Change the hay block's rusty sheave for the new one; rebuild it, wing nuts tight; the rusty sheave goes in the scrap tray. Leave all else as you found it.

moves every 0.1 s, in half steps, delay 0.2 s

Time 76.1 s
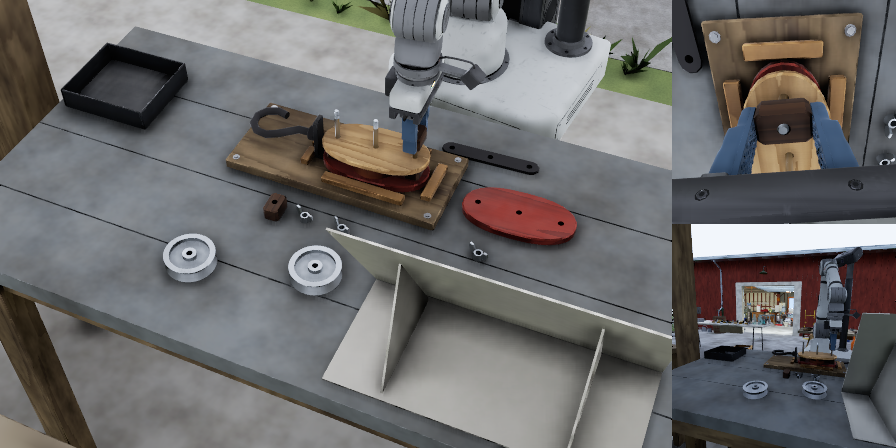C547 R526751525500600500462500407039e550645603

R515464452
R520480427
R526494411
R527510406
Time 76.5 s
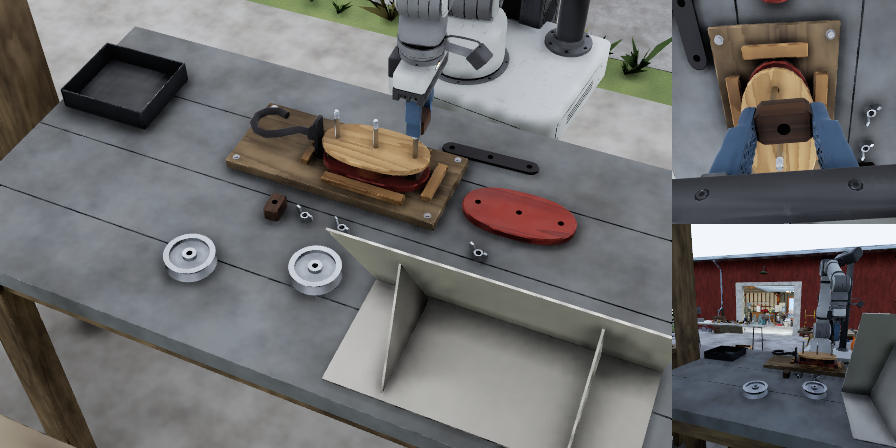C547 R528742518500600500462500407039e549646599

R527522406
R524544417
R520564435
R513580458
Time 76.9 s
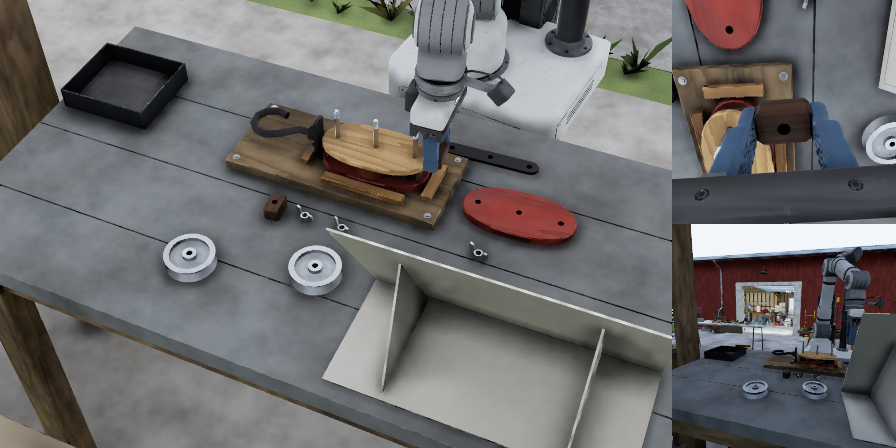C547 R534744498500600501462501407039e548651580

R507586477
R502590492
R500588498
R500572502
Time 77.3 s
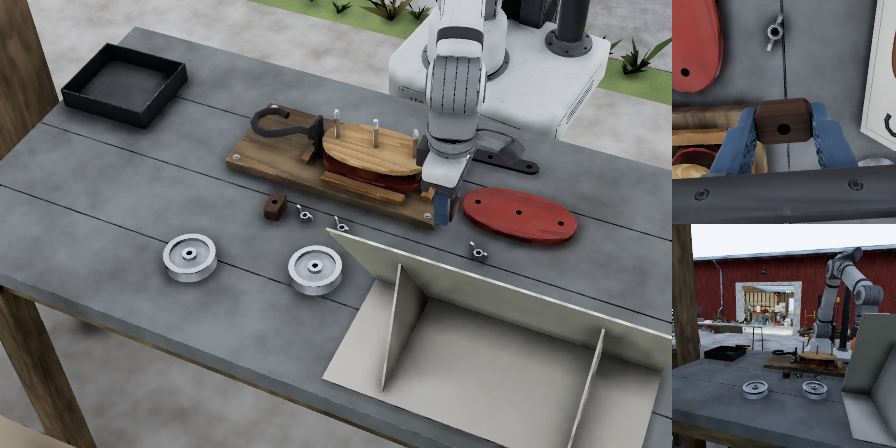C547 R536762490500600501462501407039e547657568

R500552500
R500534500
R500522500
hold
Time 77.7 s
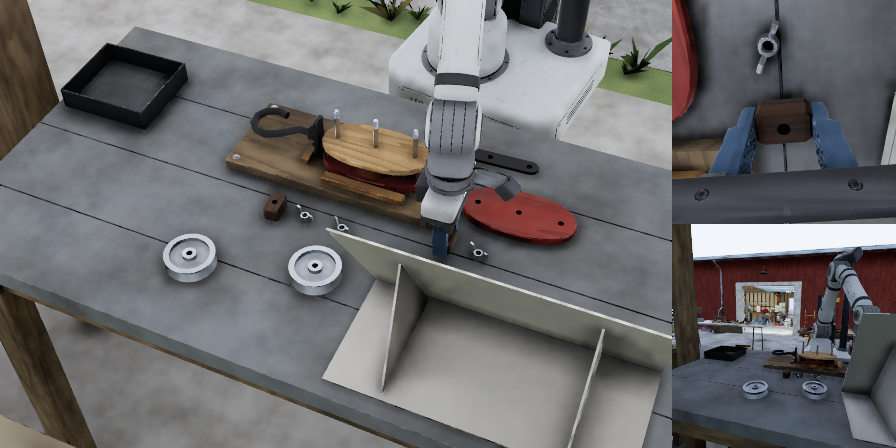C547 R536776490500600501462501407039e546661562

R500502502
hold
hold
R500500500500500500515
R500498500
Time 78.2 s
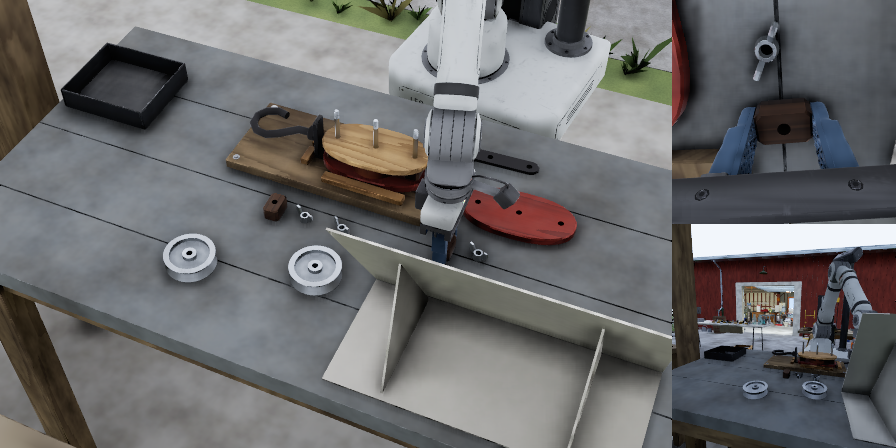C547 R536778490500600500462500407039e546661562

hold
hold
hold
hold
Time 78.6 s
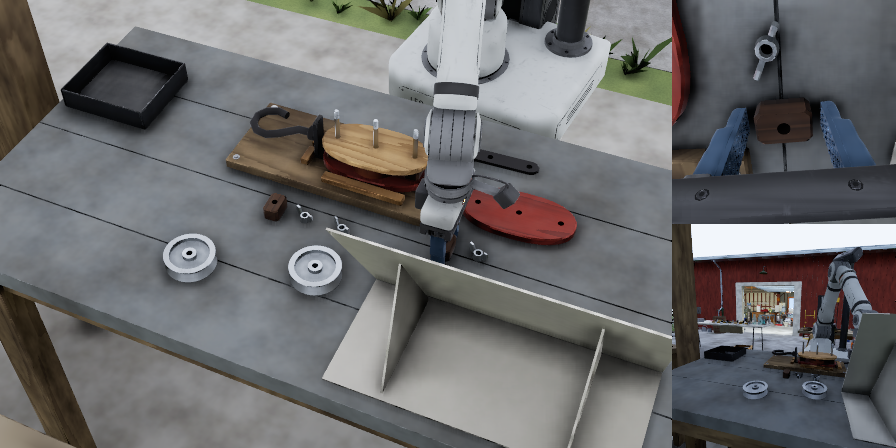C547 R536778490500600500462500407054e546661562

hold
R500486500
R500468500500500500540
R500442500498500500540
R500424500498500500540
R499414504500500500540
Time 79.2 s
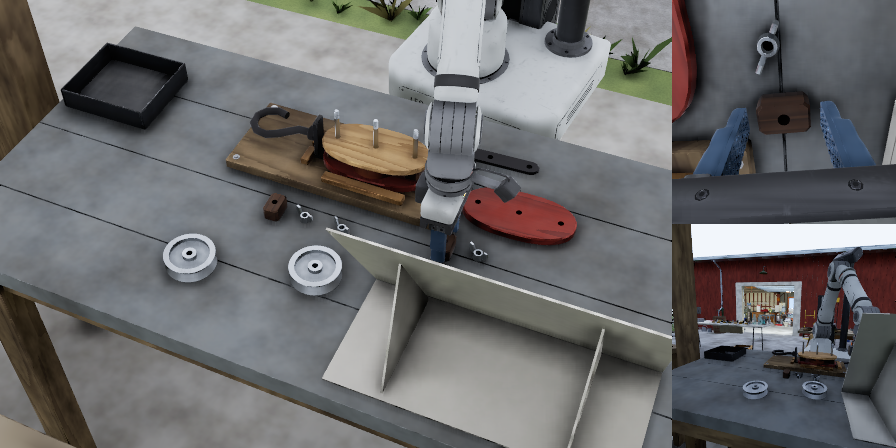C547 R536771490500600500462500407061e546659566

R496414509502500500540
R488418518
R479424532
R468438552
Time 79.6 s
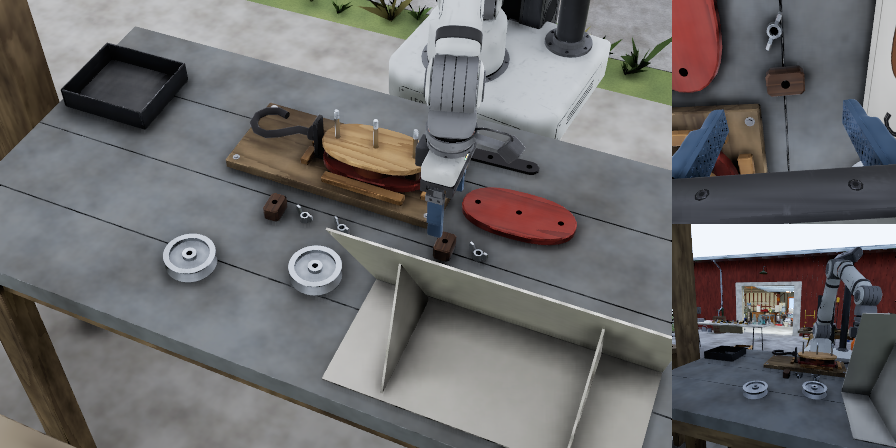C547 R535753492500600500462500407097e547654575

R458454571
R449474583
R444488588
R443498590
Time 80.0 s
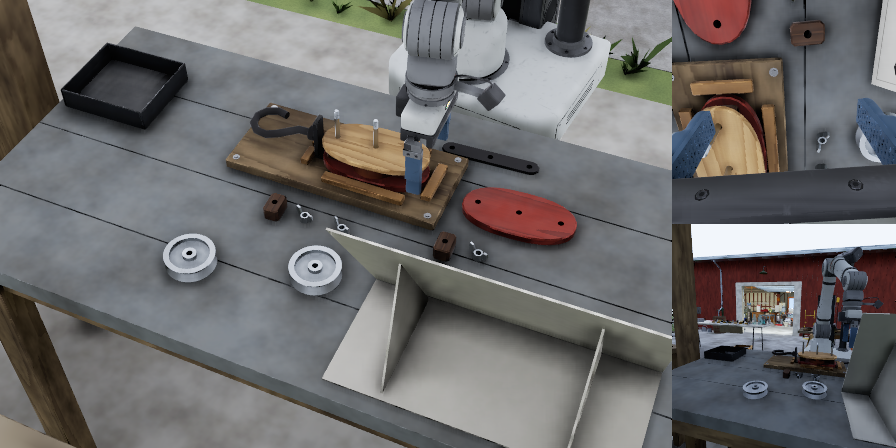C547 R526743506501600500462500407110e547648590

R445502592
R446516586
R453532576
R471558547
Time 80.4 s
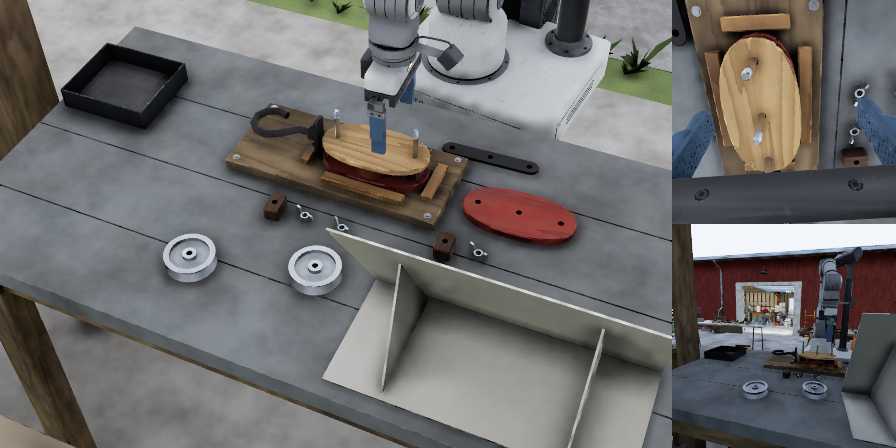C547 R515744525501600499462500407110e548645603

R488576518
R498572502
R500556500
R502540500
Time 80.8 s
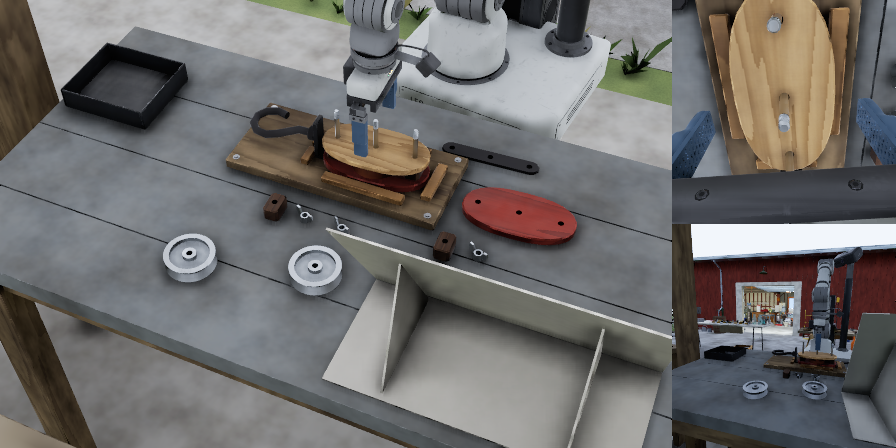C547 R511757531501600500462500407110e545646600

R500532500
R500518500
hold
hold
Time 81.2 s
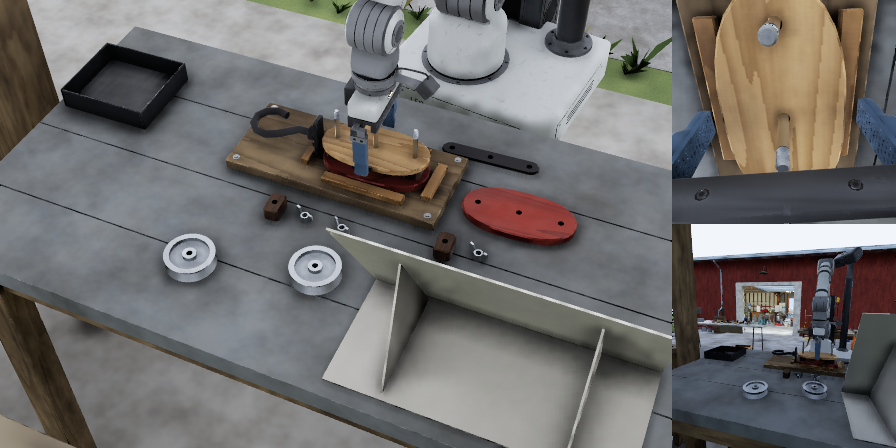C547 R511764531500600500462500407110e543647596

R500500500500500500471
hold
hold
hold
hold
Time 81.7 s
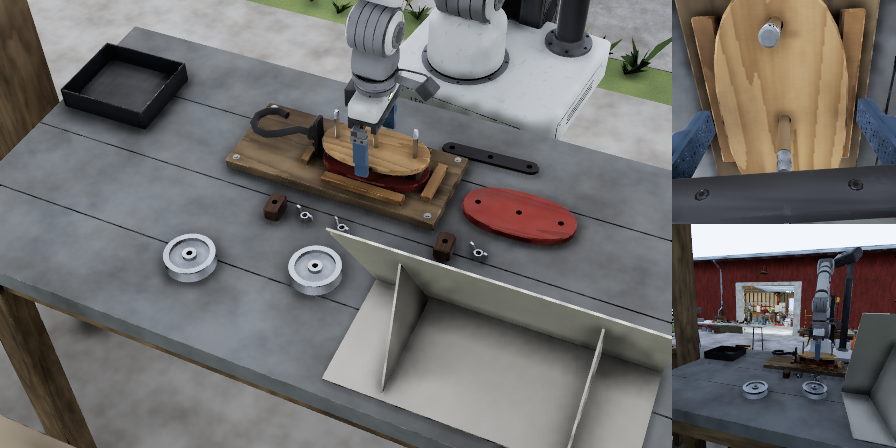C547 R511764532500600500462500407103e543647596

hold
hold
hold
R500484500
R500468500
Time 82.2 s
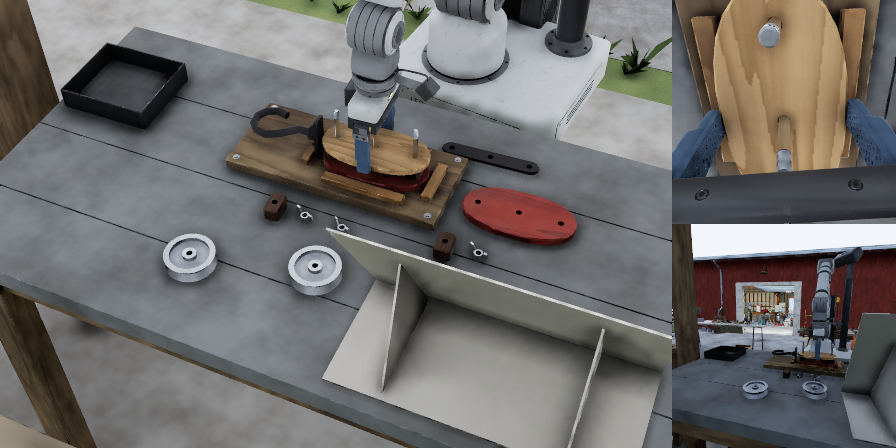C547 R511764532500600500462500407093e543647596

R500452500
R500440500
R500436500
R496438501
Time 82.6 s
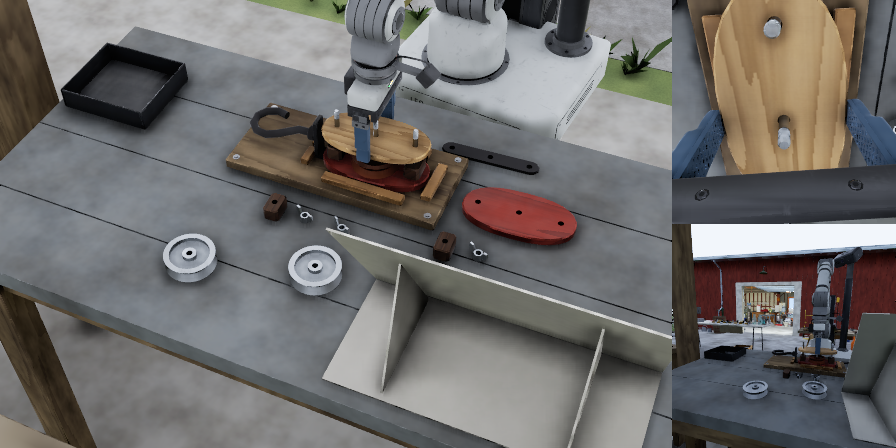C547 R511755531500600500462500407093e546646601

R480446498
R458456497
R433472496
R413488495
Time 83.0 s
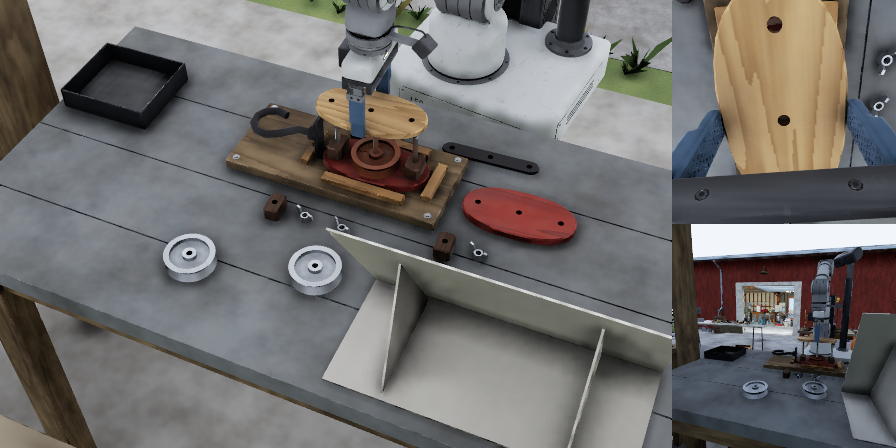C547 R506743531500600500462500407093e547645605

R399498492
R393500493
R391500492
R389500492
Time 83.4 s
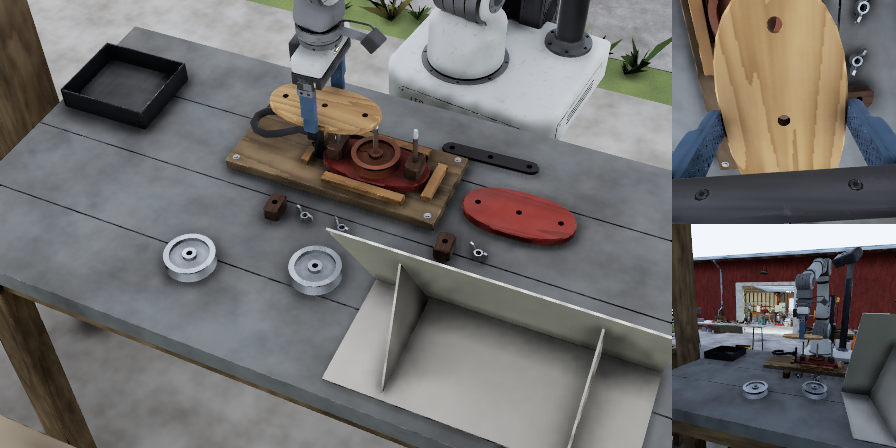C547 R486742530501600500462500407093e538647598

R389500492
R389500492
R391506492
R393518493
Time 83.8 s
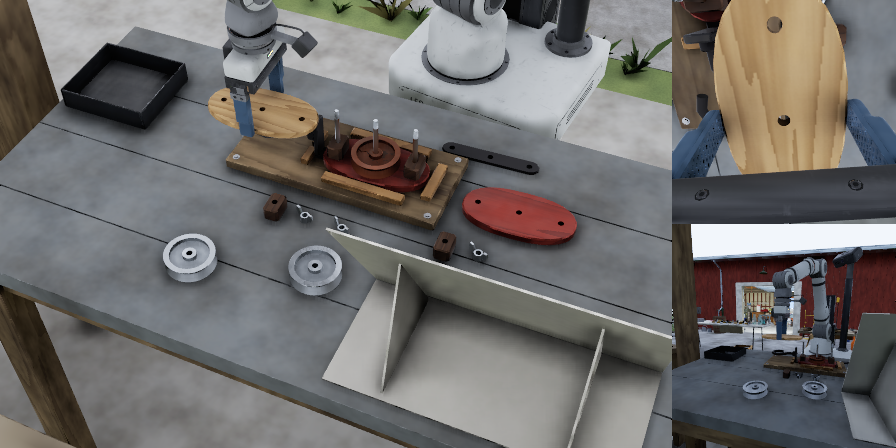C547 R462742528501600500463500407093e525653589

R403536493
R417556494
R438574495
R458586495
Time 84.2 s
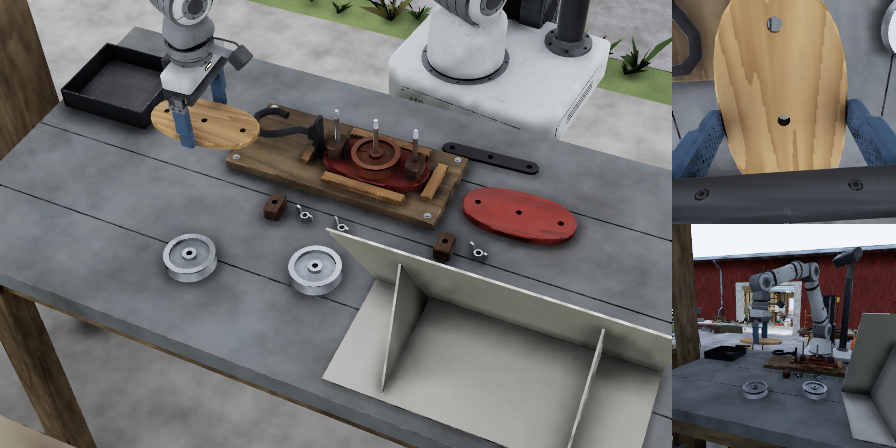C547 R441749527501600500462500407093e509662582

R478594497
R492594500
R500578500
R502558500
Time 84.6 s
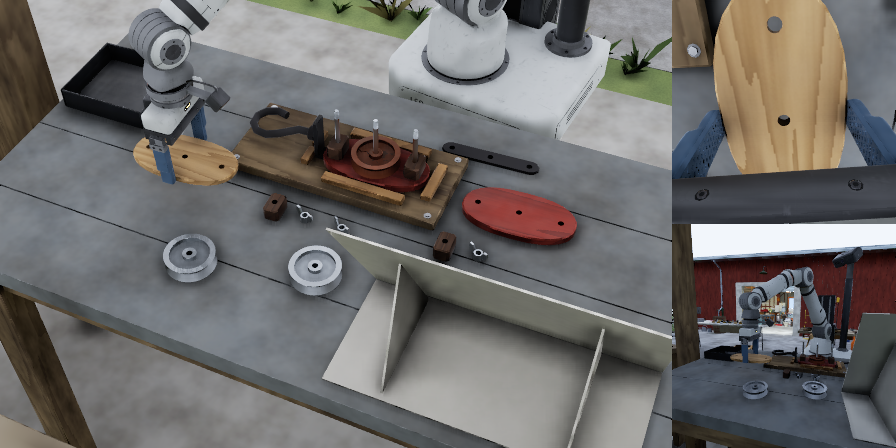C547 R435771527501600500462500407093e501669577

R502538500
R500524500
hold
R502502500
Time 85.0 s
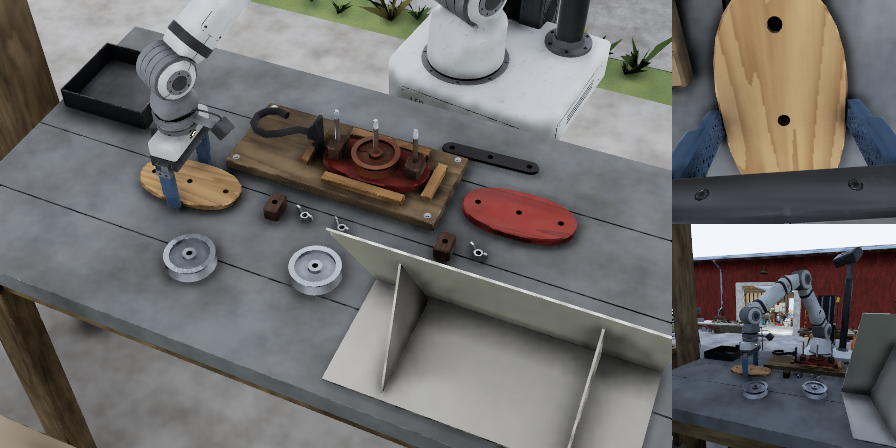C547 R435779527500600500462500407093e498672575

hold
hold
R500502500500500500515
R500500500
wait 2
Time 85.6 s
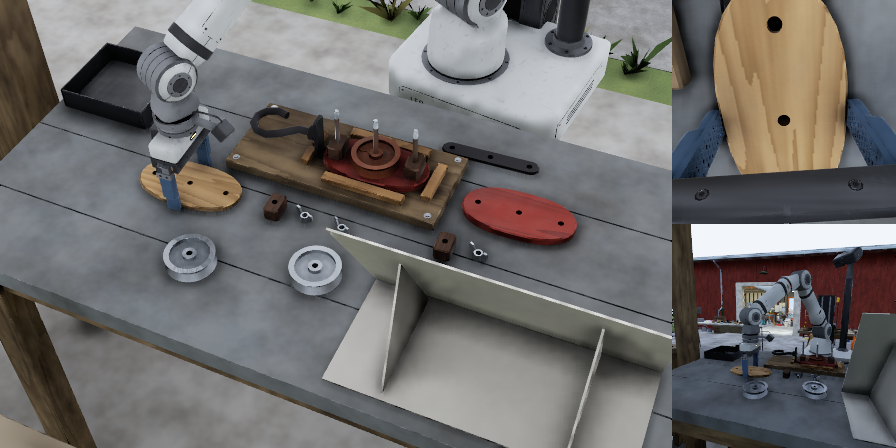C547 R435779526500600500462500407101e498672575

hold
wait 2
R500486500
R500468500500500500488
R502444500
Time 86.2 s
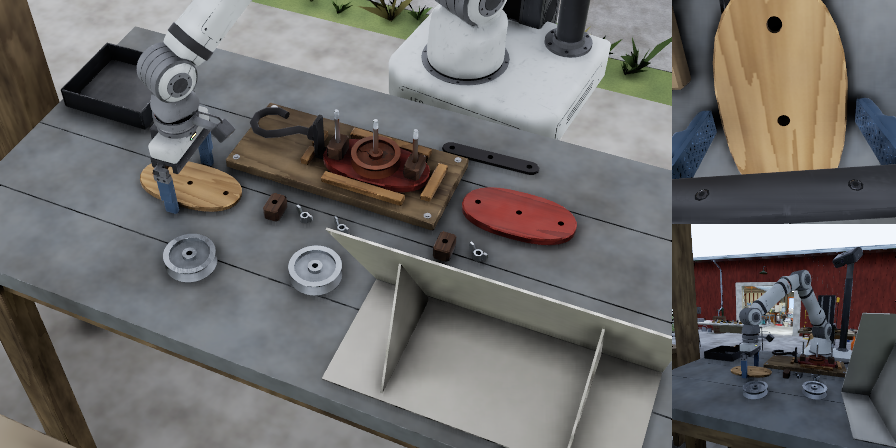C547 R435778527500600500462500407108e498672576

R502426500
R506416501
R512416501
R524420501
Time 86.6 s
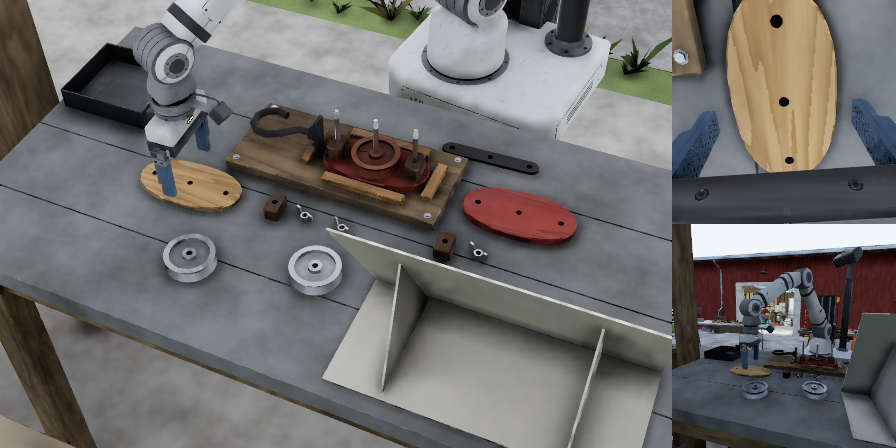C547 R435765527500600500462500407096e503667579

R538426502
R558436505
R574450506
R590468508
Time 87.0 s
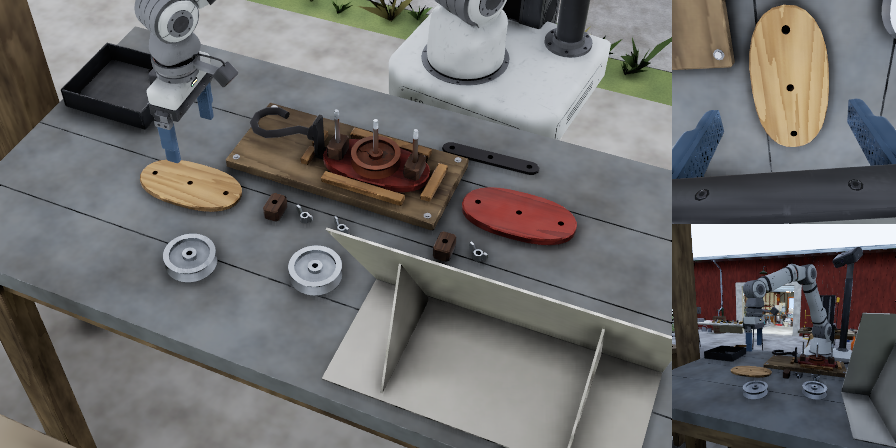C547 R442749527500600500462500407096e512660583

R599482507
R603492506
R605496507
R607498507
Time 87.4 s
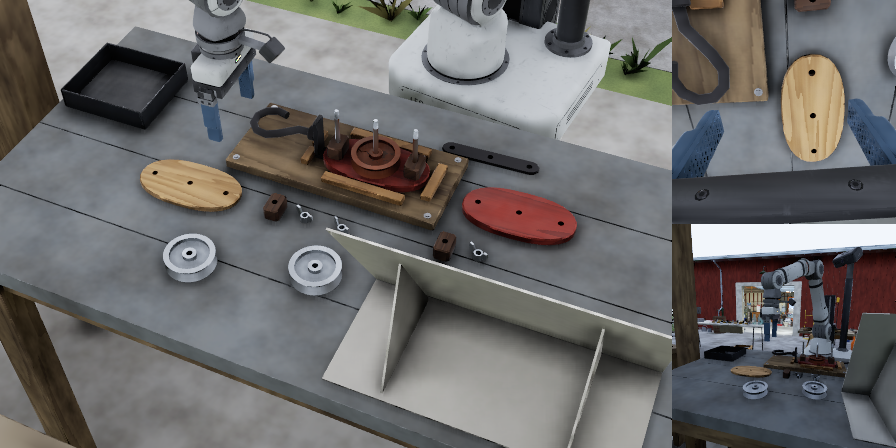C547 R461742528500600500462500407096e526652590

R607500507
R605500507
R603500506
R605504509
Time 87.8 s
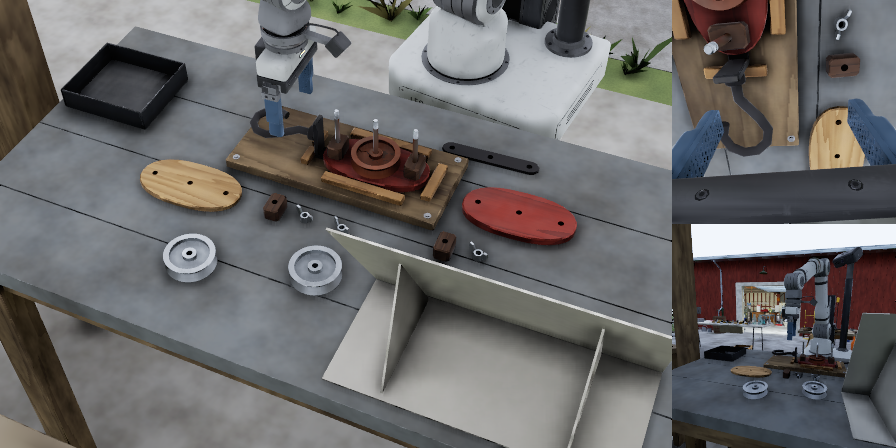C547 R485742530500600500462500407096e539647598

R599512507
R577536505
R551562503
R524578501
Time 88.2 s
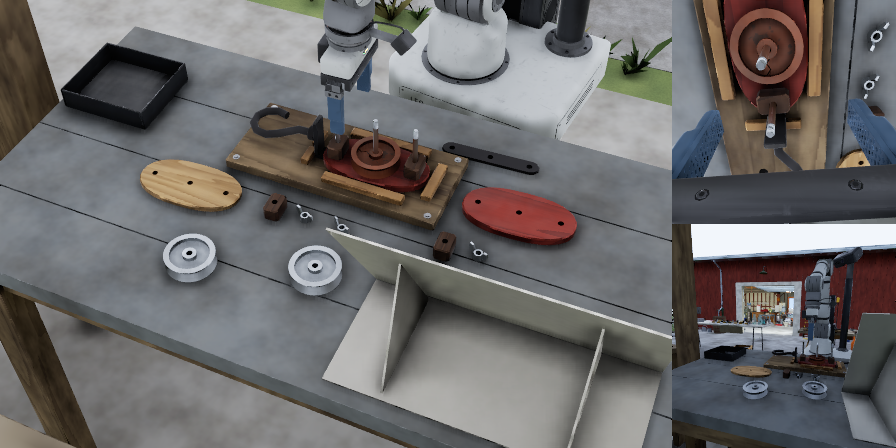C547 R506744531500600500462500407096e547645604

R506580499
R500568498
R500554500
R500540500
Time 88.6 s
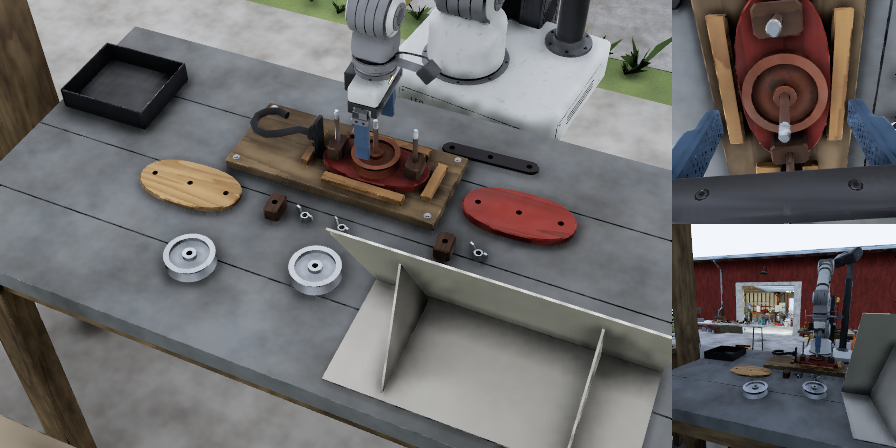C547 R511761531500600500462500407096e544647597

R500530500
R500516500
hold
R500500500
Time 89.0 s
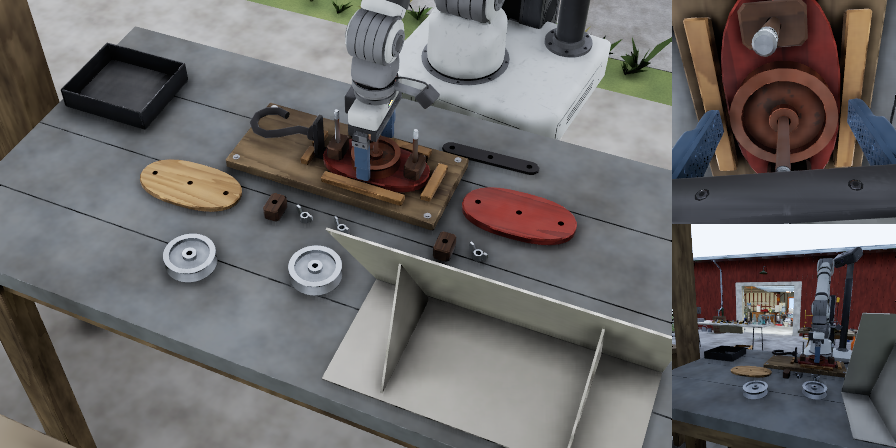C547 R511769531500600500462500407096e542648593

R498500500500498500471
hold
hold
hold
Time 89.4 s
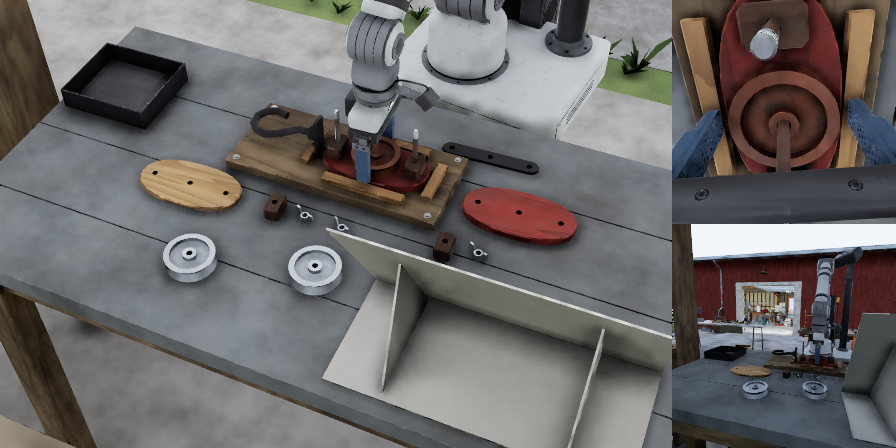C547 R511769531500600500463500407095e542648593

hold
hold
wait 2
R500484500
R500468500
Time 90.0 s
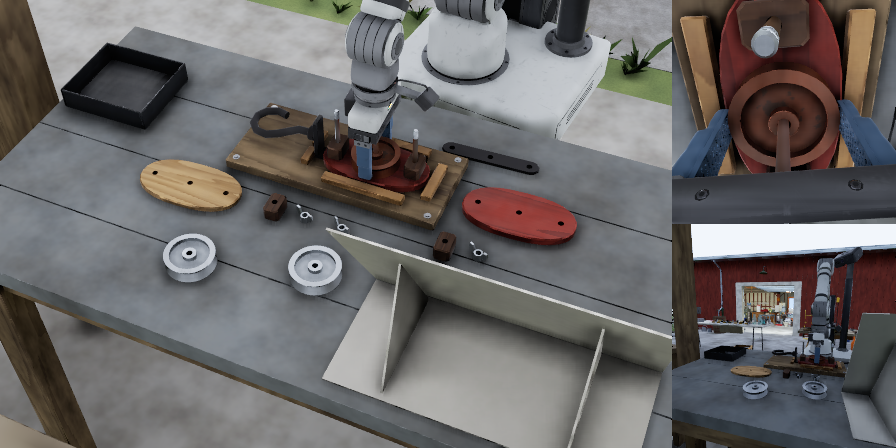C547 R511769531500600500463500407079e542648593

R500452500
R500440500
R500434500
R500434500
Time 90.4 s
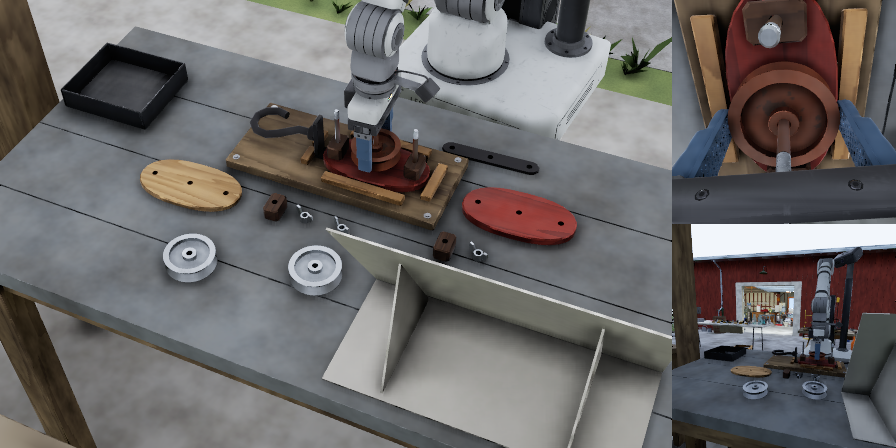C547 R511762531500600500463500407079e544646598

R500436500
R498438502500502500500
R481446510500504500500
R463456519500506500500
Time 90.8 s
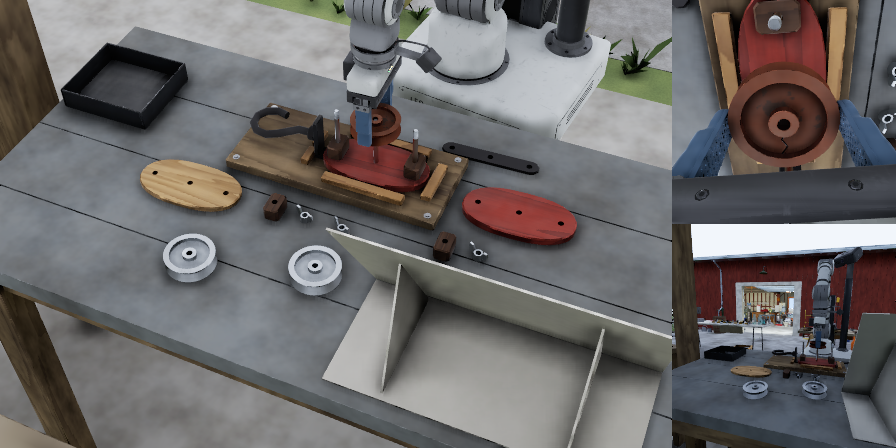C547 R511748531500600500463500407079e548645605

R443474528500510500500
R428488537500514500500
R417496543500516500500
R408496547500514502500
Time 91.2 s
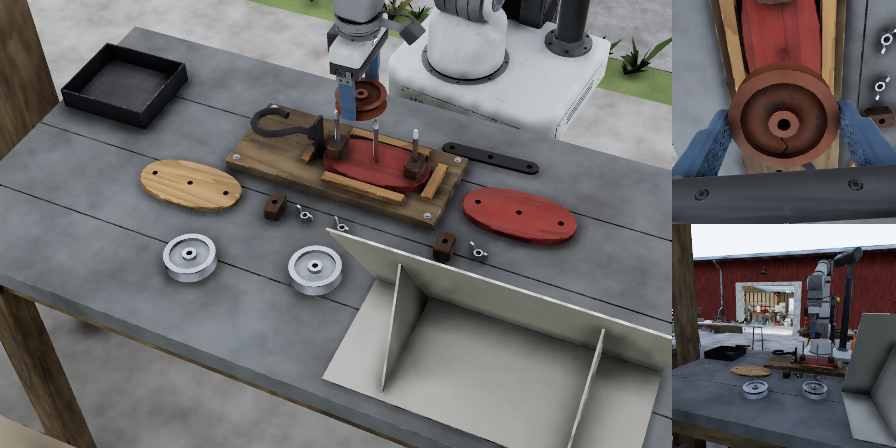C547 R501741536501600500457500409079e548645608

R405498551502514502500
R405498551502514500500
R403498550500514500500
R403500550500514502500
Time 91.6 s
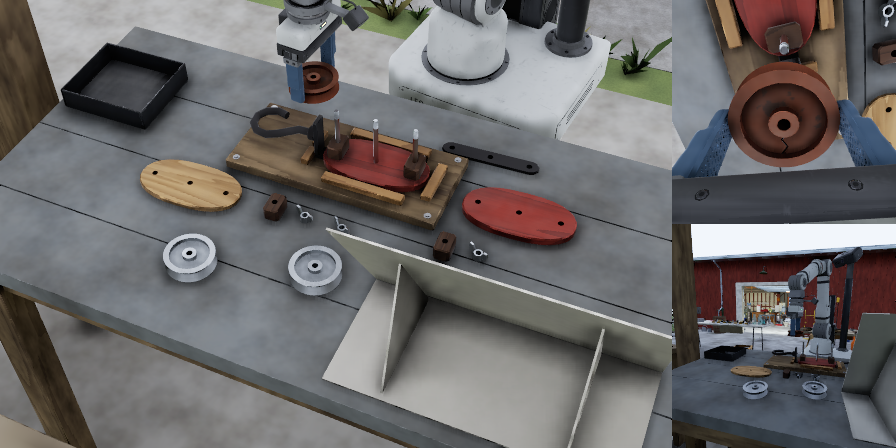C547 R482740547501600500448500415079e542646606

R403500550502514502500
R403498548502514502500
R403498548500514500500
R405498551500514500500
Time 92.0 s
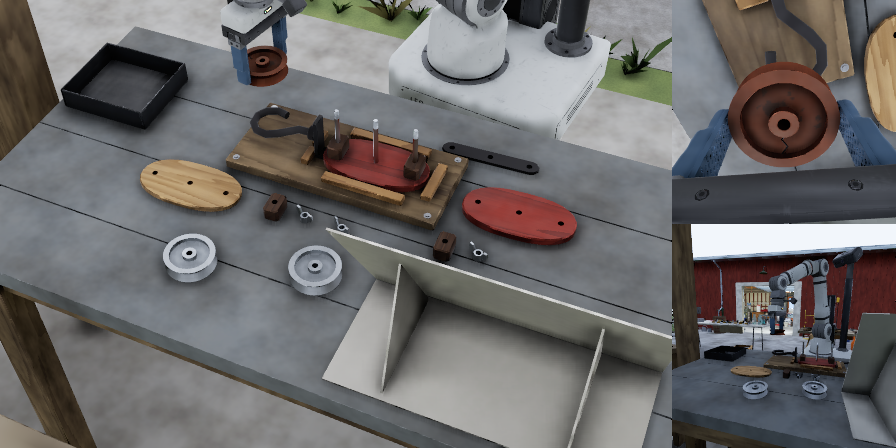C547 R461740557500600500439500421079e532648604

R403500550502512502500
R403500548502512502500
R403498548500514500500
R403498550500514500500
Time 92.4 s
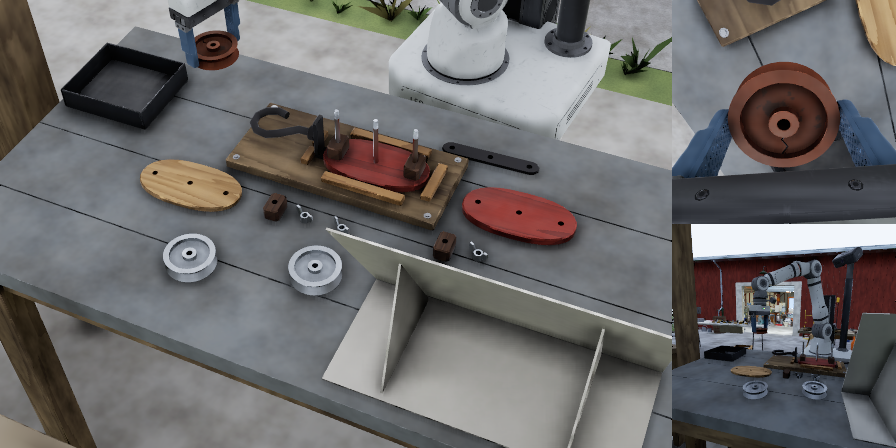C547 R440741568500600500432500427079e519652603

R405498551500514502500
R405500549502514502500
R406504547502518500500
R410516546500520500500
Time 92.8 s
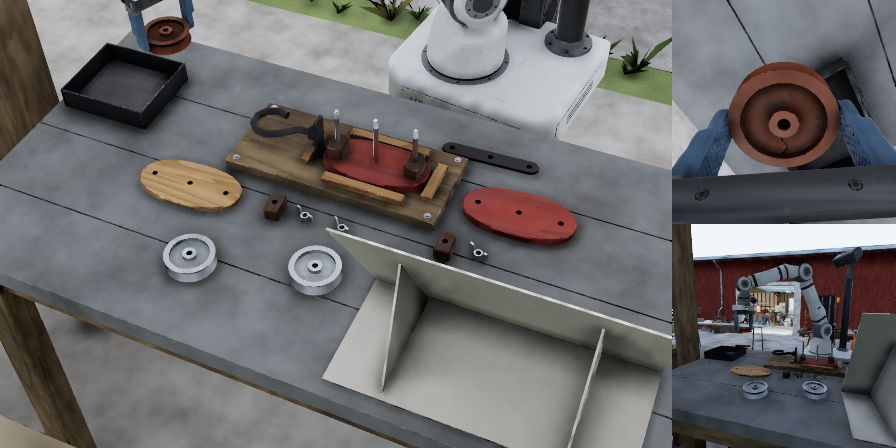C547 R419740579500600499424500435079e504659604

R426540539500516502500
R445562529500512502500
R468578514500512502500
R489582506500512500500
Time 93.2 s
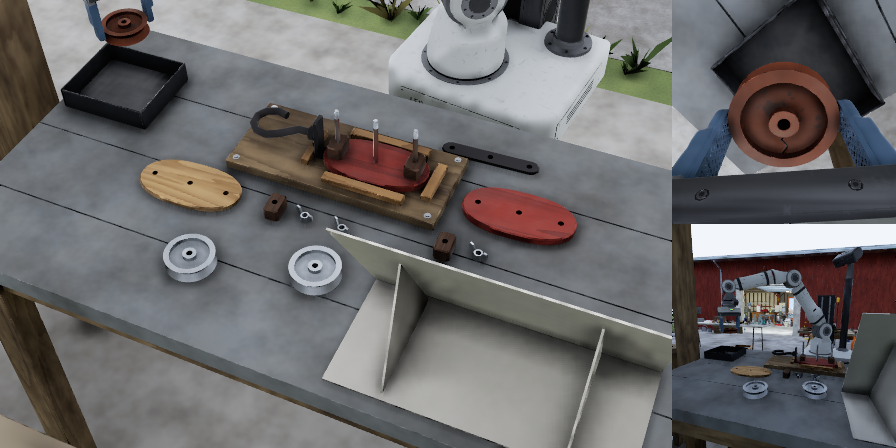C547 R402747588500600500417500445079e489669606

R500562500500508500500
R500538498500504500500
R502518498
hold
